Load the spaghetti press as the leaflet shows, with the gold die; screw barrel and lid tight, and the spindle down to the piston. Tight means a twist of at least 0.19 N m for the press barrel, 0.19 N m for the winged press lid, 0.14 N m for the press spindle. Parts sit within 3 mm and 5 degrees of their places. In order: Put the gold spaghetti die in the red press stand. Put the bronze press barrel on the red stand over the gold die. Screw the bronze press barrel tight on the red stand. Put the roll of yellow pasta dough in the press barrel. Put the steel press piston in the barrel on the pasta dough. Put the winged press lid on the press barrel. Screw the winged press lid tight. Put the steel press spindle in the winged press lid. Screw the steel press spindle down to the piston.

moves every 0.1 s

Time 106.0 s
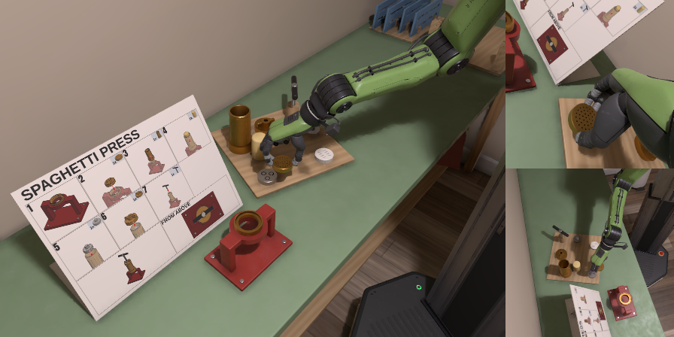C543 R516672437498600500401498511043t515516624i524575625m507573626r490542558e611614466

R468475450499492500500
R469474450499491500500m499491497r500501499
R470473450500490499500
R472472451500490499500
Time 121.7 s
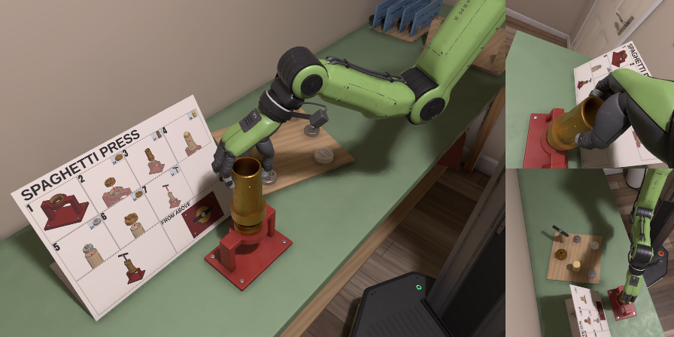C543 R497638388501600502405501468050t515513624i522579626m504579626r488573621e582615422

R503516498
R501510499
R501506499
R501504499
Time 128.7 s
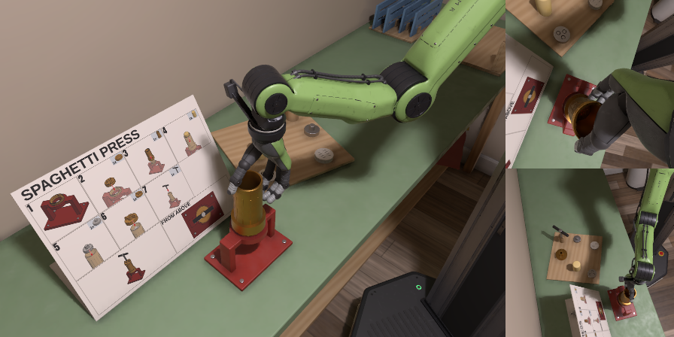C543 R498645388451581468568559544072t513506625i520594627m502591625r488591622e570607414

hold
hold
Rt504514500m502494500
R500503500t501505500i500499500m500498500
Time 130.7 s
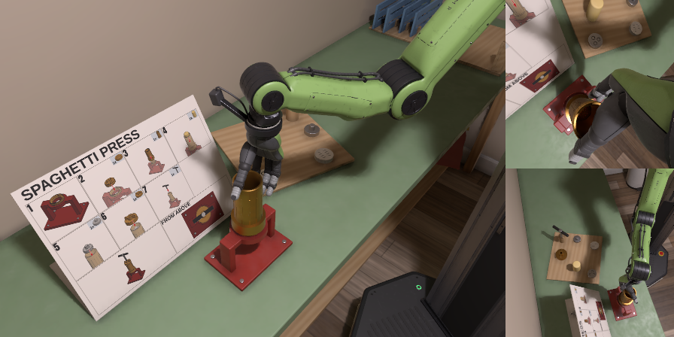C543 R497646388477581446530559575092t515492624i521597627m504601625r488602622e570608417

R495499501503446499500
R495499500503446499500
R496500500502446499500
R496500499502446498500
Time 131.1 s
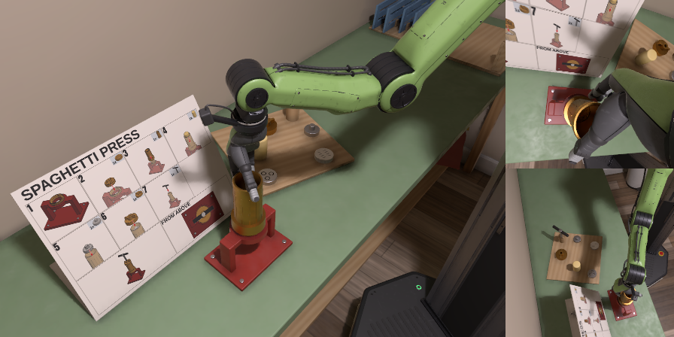C543 R497646388518583447473556578092t515492624i521597627m504601625r488602622e565605418

R497500497501446497500
R497500496500445497500
R498500495500445498500
R499500495499445498500
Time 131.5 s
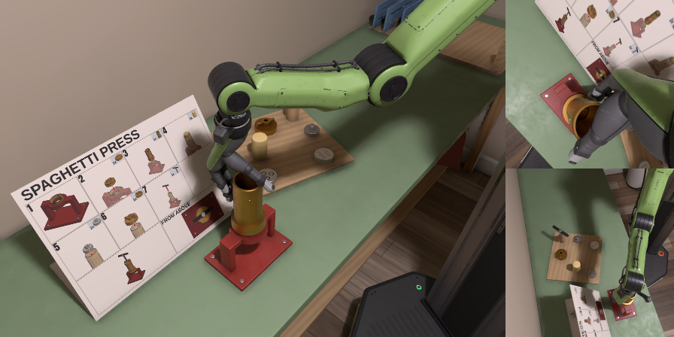C543 R497646388556581484423558527092t515492624i521597627m504601625r488602622e559599415

R500500495499445498500
R500500495499445498500
R501500496499446498500
R502499495498446499500
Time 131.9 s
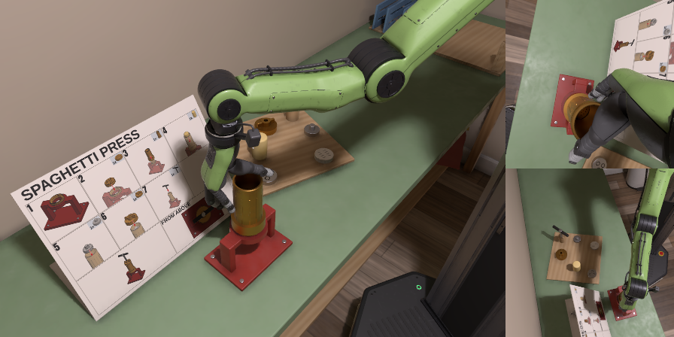C543 R497646388553580530430561462092t515492624i521597627m504601625r488602622e555594411

R504500496498448499500
R503500497498458499500
R502500498499472500500
R501499499499485500500
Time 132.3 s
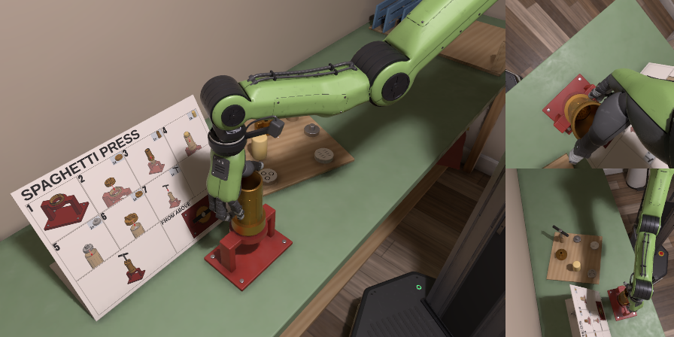C543 R497646388530580551460560430092t515492624i521597627m504601625r488602622e556594408

hold
hold
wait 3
R499501501
hold
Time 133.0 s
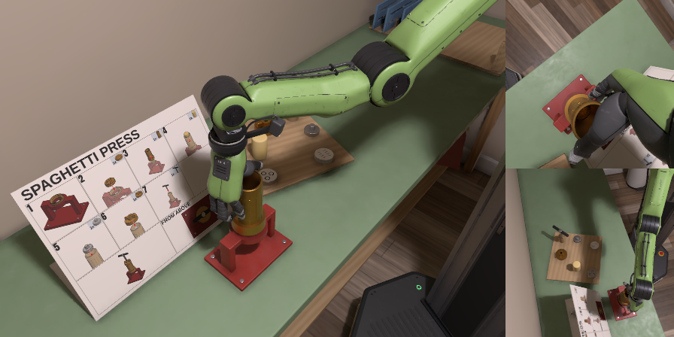C543 R497646388529580552462560430092t515492624i521597627m504601625r488602622e556594408

hold
hold
Rt500505500i500502499m500494501r500496500
Ri500502499
Rt500504500r500496500
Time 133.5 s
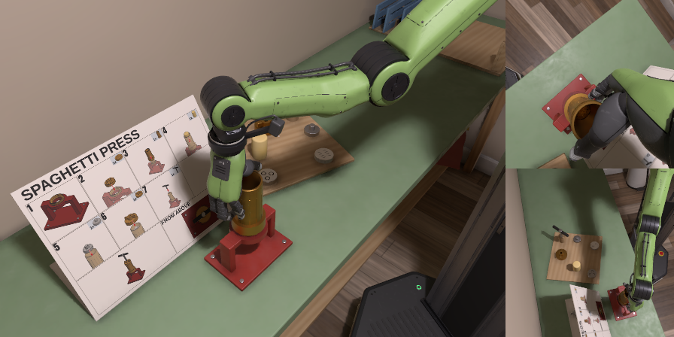C543 R497646388529580552462560430087t515495625i521596627m504598625r488600622e556594408

Rt500504500i500508498m500496500r500496500
Rt500505500m500496500r500496500
Rm500496500r500496500
Rt500504500m500495500r500496500
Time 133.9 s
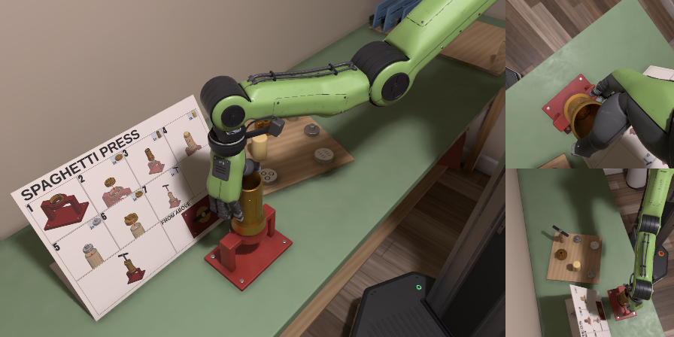C543 R497646388529580552462560430082t515501624i521603625m504593626r488594622e556594408

Rt500502500i500499500m500500499r500499500
Rt500510501i500495502m500498500
Rt500518500i500491502m500496499
Rt500521500i500492502m500494500
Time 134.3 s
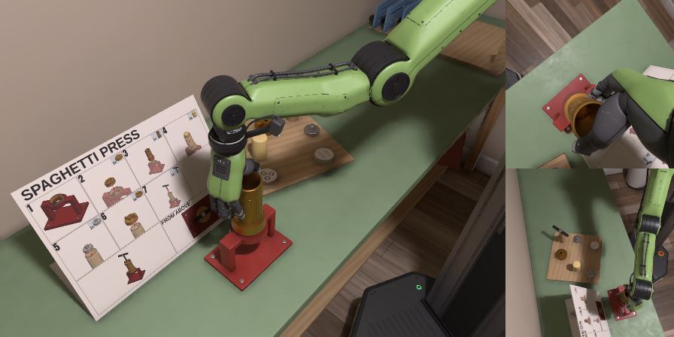C543 R497646388529580552461560430075t515505625i521597627m504593625r488593622e556594408

R500500499t500520499i500493501m500492499r500499500
R500501498i499492501m501490499r500498500
hold
Rm501490500
Rt501519499i500494501m501491500
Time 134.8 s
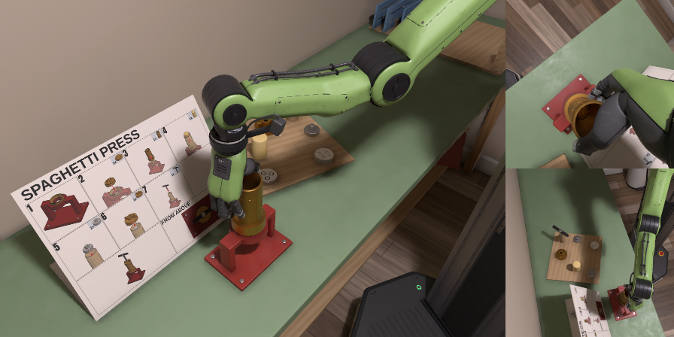C543 R497646388529581551461559429074t515505625i521595627m503592625r488591622e557595408

R499501499501505499500
R498501500501516499500
R497501501502529499500
R496501503502540500500t504520500i499495501
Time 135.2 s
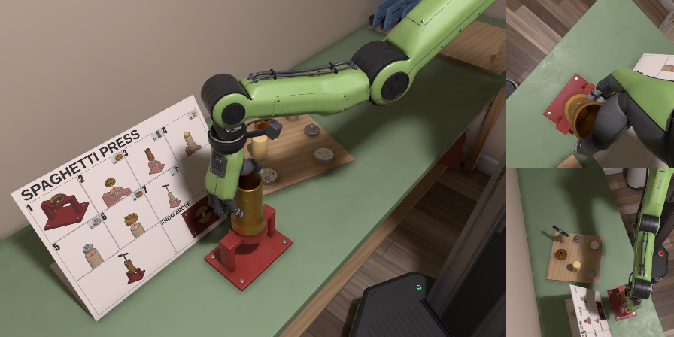C543 R498646388540580544446559441074t513504624i521595627m503592625r488591622e556594409

R496501504502547500500
R497501504502549500500
R497501505502550500500
R498501505502550500500
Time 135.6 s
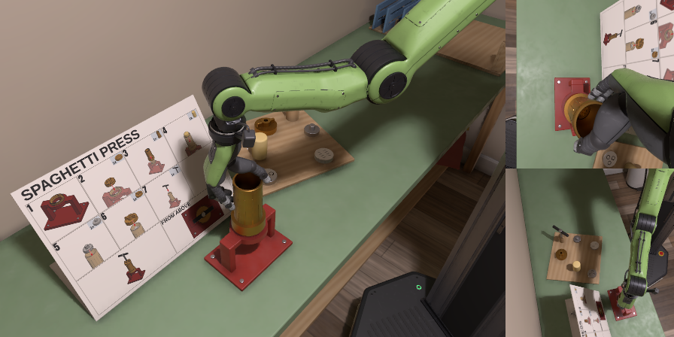C543 R498646388558581509420559492073t514505625i521595627m503592625r488591622e557596413

R498501505501551501500
R499501505501550501500
R500501505500550502500
R500502504500550502500t503519499
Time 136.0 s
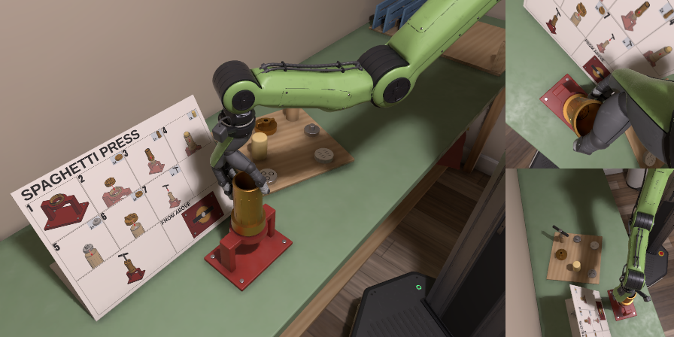C543 R498646388546583468434556549071t515506625i521595627m503590625r488591622e561601417

R501502503499550501500
R501502503499550501500
R501502502498549501500
R502503501498550501500
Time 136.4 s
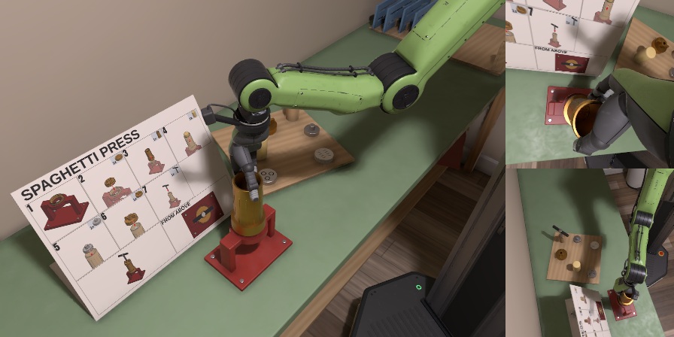C543 R498646388511583445482556581071t514505625i521594627m503590625r488591622e566606418

R502503500497549500500t504519499
R502502499497549500500i499497500m502494500
R502502497497549500500i499498500m502495500
R502502496496549500500
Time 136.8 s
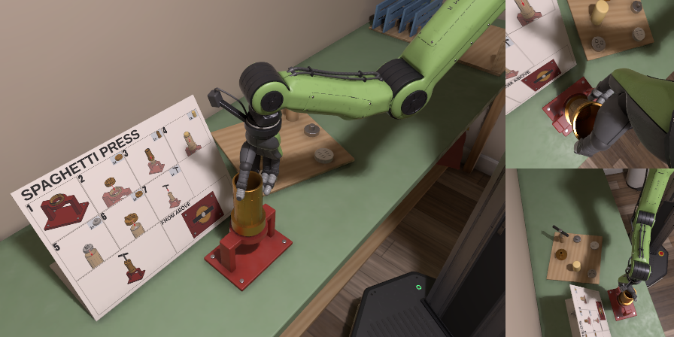C543 R497646388470581450539558571072t512504624i520593627m502590625r488591622e570608417

R502503496496542500500
R501503496497532501500
R501503497498520501500t507520500m502492501
R500503498
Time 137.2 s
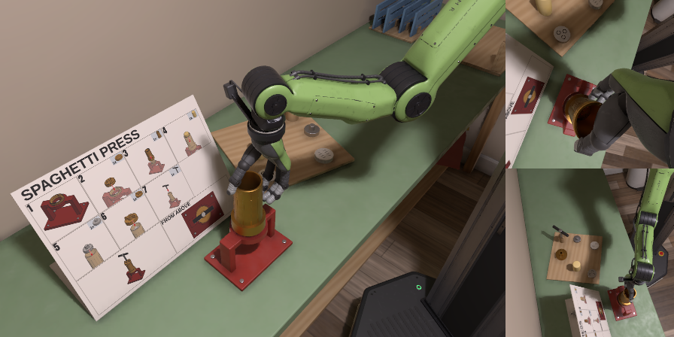C543 R497646388451581468568559544072t514506624i520595627m502592625r488591622e570607414

hold
hold
Rt502518499i499494501m502491500
R499504500499501502500t501509500i500497501m501495500
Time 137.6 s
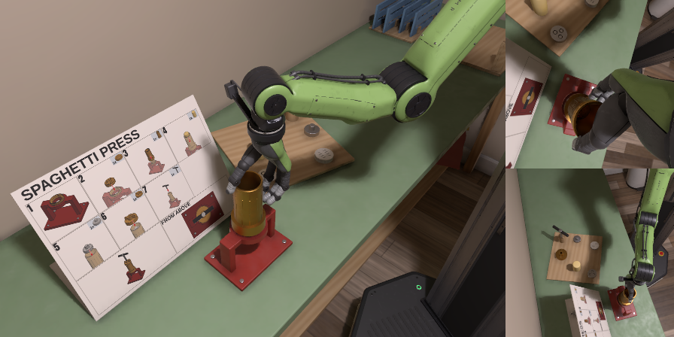C543 R498646388451581468569559542072t516506625i520595627m502592625r488591622e570607414

Rt499500500i501500500m500500501
Rt500498500i500501500m500502500r500502500
Rt500498500i500503499m500503500r500503500
R499502500500494502500t500498500i500503499m500504500r500505500
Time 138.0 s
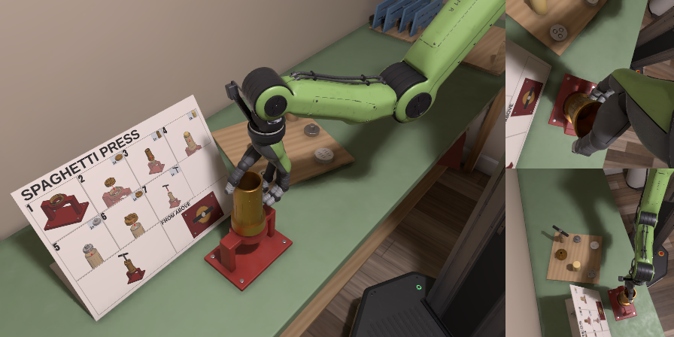C543 R497647388450580468569560542078t516503625i520597627m502594625r488593622e571608414

R499500501500482501500t500490500i500505499m501508500r500509500
R498500502501469501500t499488500i500506499m502508500
R497500503502457501500i501505499m501505500
R496500503503450500500t500498500m501501500
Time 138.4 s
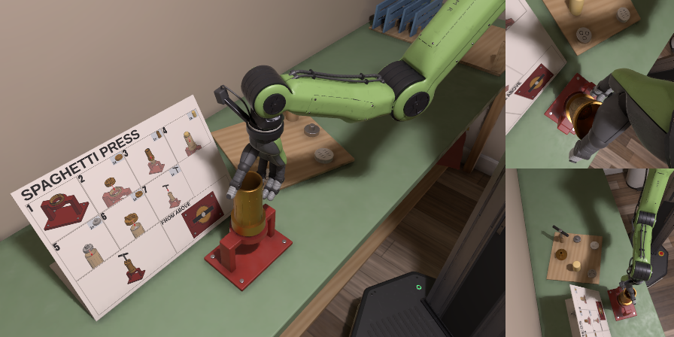C543 R497647388467580451544559568096t515492624i520604625m504602625r488601622e570608416

R495499502503447500500i501499500
R495499500502446499500i500497501
R496500500502446499500m500499500
R496500499502446498500
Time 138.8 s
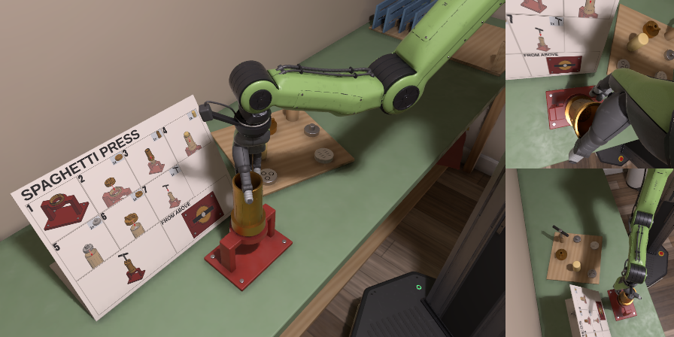C543 R497647388506582444490557582095t515492624i521602625m504602625r488602622e566605418

R497500498501446498500
R496499497501445498500
R497500497500445498500
R499500496500445497500
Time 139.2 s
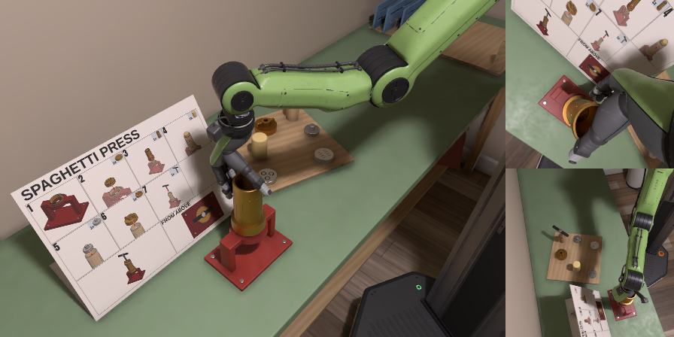C543 R497647388547582468434557550094t515492624i521601626m504601625r488602622e559600416

R500500495500446497500
R500500495499445498500
R501500495498445498500
R502500495498446499500
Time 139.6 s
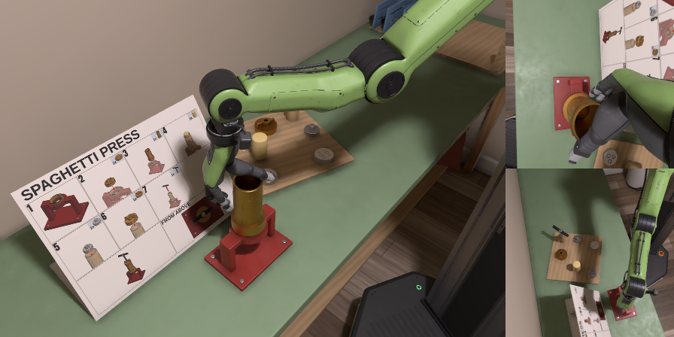C543 R497647388557580519423560478094t515492624i521601626m504601625r488602622e555595412

R503500495498446499500
R503500497498453499500
R502500498499465499500
R502500499499478500500
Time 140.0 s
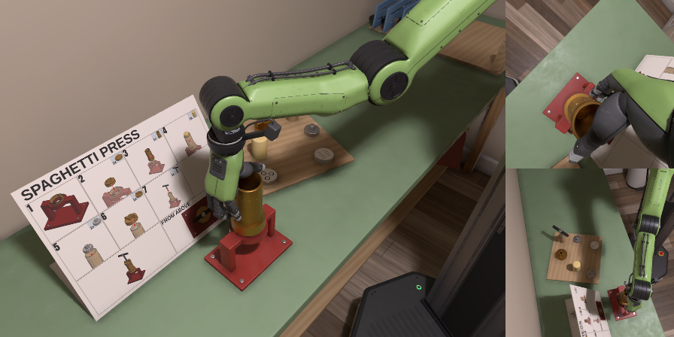C543 R497647388536580548452560436094t515492624i521601626m504601625r488602622e556594408

hold
R500500500
hold
hold
R500500499500500500500t500504500i500498500m500495500r500496500
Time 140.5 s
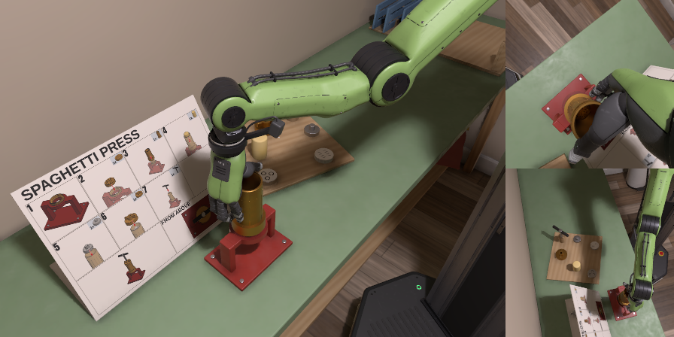C543 R497647388529580552461560430094t515492624i521601626m504601625r488602622e556594408

hold
Rt499504500i500497500m500495500r500496500
Rt499504500i500497500m500495500r500496500
Rt500504500i500497500m500495500r500496500
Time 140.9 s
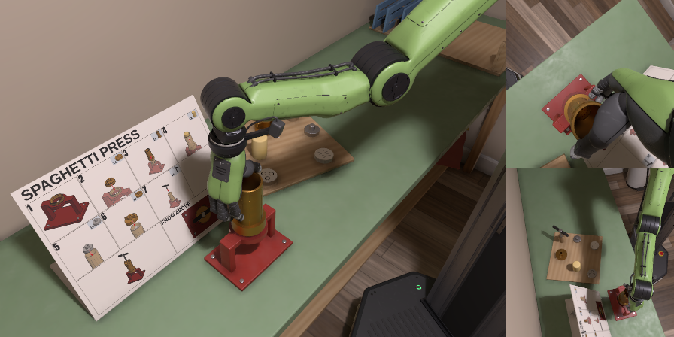C543 R497647388529580552461560430083t515498625i521597626m504595625r488597622e556594408

Ri500497500m500495500r500496500
Rt500498500m500495500r500496500
R500500500500501500500i500497500m500495500r500496500
R500500500501511500500m500501500r500496500
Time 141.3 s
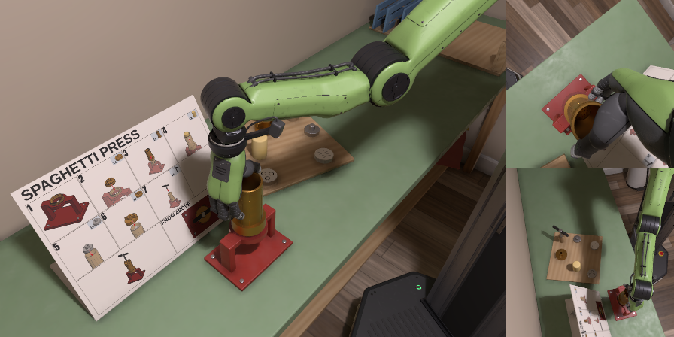C543 R497647387530580552461559430080t515497625i521594626m504590625r488591622e556594408

R499500502501522500500m500501500r500496500
R498500503501534500500t500499500i500498500r499496500
R497500504502544501500t500503501i500500499m500498500r499499500
R497500505502548501500t500507501i500498500m500497500
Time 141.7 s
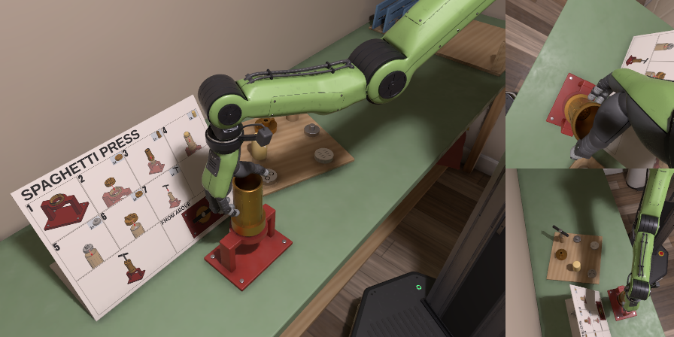C543 R497647387550580533433560457080t515497625i521593626m504592625r487587622e555594410

R499500505501549502500r500501500
R500500505501550502500t501507501i500497501
R501501504501549502500t503507501i500496501m500497500r500499500
R501501503501549502500t503508501i500495501
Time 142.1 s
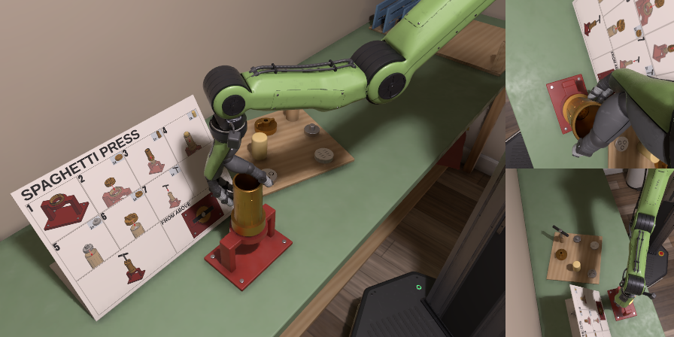C543 R497647388558581492420558515076t513500625i521592626m504590625r487588622e558598414

R501501503500549502500t503509501m500496500
R502501503500549502500t504510501i499494500
R503501503500549502500t504511501
R503501502499549502500t504512501i500494500m500496500
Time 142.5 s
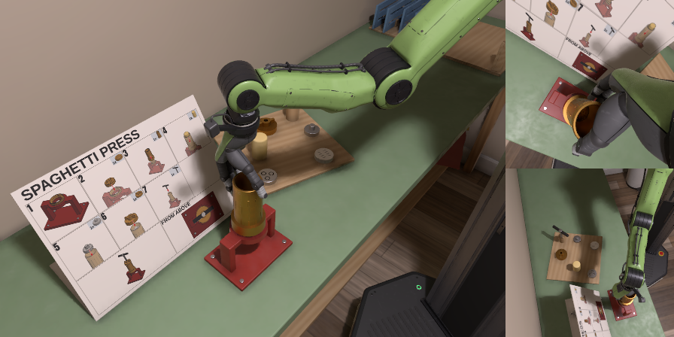C543 R497647388535583456450556566073t514502625i521591626m504589626r487587622e563603417

R503502501499549502500t503513500i500493500m500495499
R503502500498549501500t503515500i500492500r500499500
R503502499498549501500t503516500i500491500m501494499
R503502498498549500500t502517500
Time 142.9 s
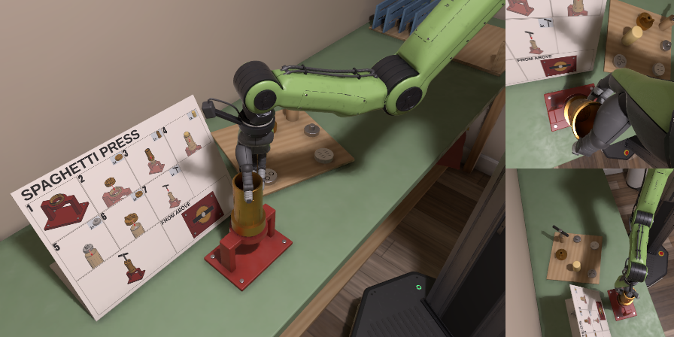C543 R498647388494582443504557582072t514502625i521589626m503588625r487586622e568607418

R503502497497549500500t503518500i500491500m501494500
R502502495497547500500
R502502494497545500500
R501502494497537500500t506519501
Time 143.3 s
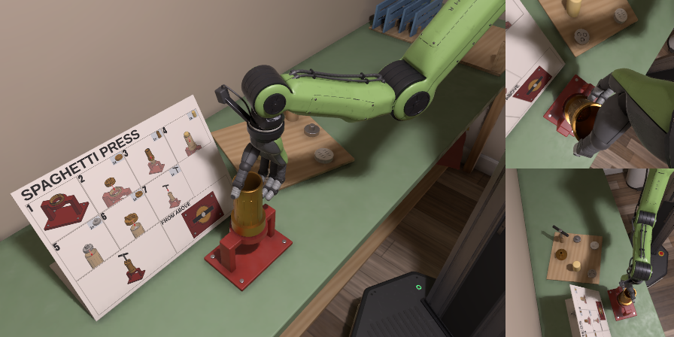C543 R498647388459581458556559558072t512502625i521589626m503589625r487586622e571608416

R500502495497525501500
R499502496498513501500
hold
hold
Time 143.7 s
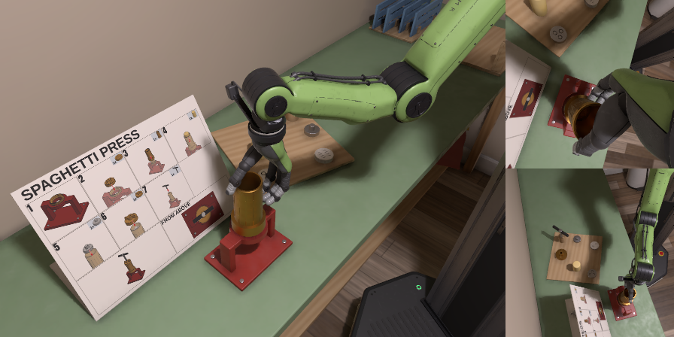C543 R498647388450581468569559542072t514502625i521590625m503589625r487586622e571608414

R498502498499500502500t503513501i500493501m501494500
Rt501504500i500497500m500498500
Rt500499500i500501500m500501500r500501500
R498502498499498502500t500498500i500502500m500502500r500503500
R497502499499488502500t500497500i500503500m500504500r500504500
